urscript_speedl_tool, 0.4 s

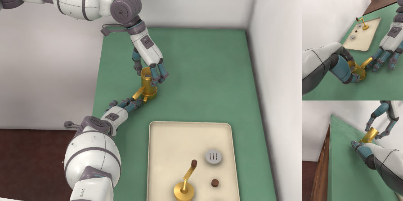R -108 1175 823, 10 98 17, 51 -19 84, 35, tips 73 128 92, 37 177 120, 6 189 125. L -4 1039 963, 1 100 0, -72 1 69, 47, tips 25 -22 153, 30 -90 155, 5 -89 155. Base. Camera 1937, 0 77 63, 100 -1 0

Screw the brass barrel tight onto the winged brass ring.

speedl(in_tool([0.000, 0.000, 0.000, 0.00, 0.00, 0.00]), a=5) # right
rq_move(185) # right
set_thumb([0.000, 0.000, 0.000]) # right
set_index([0.000, 0.000, 0.000]) # right
set_middle([-0.002, -0.002, 0.004]) # right
speedl(in_tool([0.001, 0.001, -0.008, 0.00, 0.00, 0.00]), a=5) # left
rq_move(111) # left
set_thumb([-0.005, 0.024, 0.000]) # left
set_index([0.000, -0.036, -0.002]) # left
set_middle([0.003, -0.038, -0.001]) # left
set_base([0.000, 0.000, 0.000])
